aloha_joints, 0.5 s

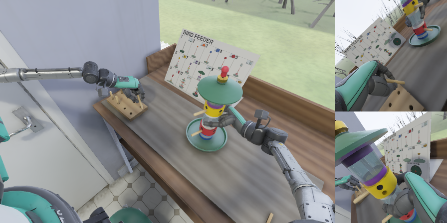R joints 93 21 -129 52 26 53 143, 581 0 1075, -45 80 -39, 87 49 1, 42, tips 16 16 124, 24 71 125, 6 75 125, -10 44 56, -22 42 51. L joints 58 85 -68 116 76 -32 10, 482 297 1046, 18 -9 -98, -89 42 -20, 0, tips 19 -40 124, 18 -62 126, 6 -44 74, -10 -40 66, -21 -39 60. Torso joints 367. Base. Camera 200 -159 1538, 48 47 -74, 69 -73 -1
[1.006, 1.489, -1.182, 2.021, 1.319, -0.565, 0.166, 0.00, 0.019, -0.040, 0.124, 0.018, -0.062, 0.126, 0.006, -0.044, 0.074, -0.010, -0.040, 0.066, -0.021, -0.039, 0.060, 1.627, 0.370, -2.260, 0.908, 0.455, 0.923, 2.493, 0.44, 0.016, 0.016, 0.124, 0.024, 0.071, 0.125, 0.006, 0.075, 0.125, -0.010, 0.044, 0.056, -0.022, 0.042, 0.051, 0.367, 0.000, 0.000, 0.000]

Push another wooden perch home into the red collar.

[1.061, 1.171, -1.229, 1.696, 1.741, -0.568, 0.161, 0.00, 0.019, -0.044, 0.123, 0.018, -0.059, 0.125, 0.006, -0.044, 0.074, -0.010, -0.040, 0.066, -0.021, -0.039, 0.060, 1.632, 0.375, -2.264, 0.917, 0.453, 0.919, 2.498, 0.29, 0.020, 0.063, 0.107, 0.021, 0.048, 0.117, 0.005, 0.051, 0.115, -0.011, 0.043, 0.056, -0.021, 0.041, 0.051, 0.367, 0.000, 0.000, 0.000]
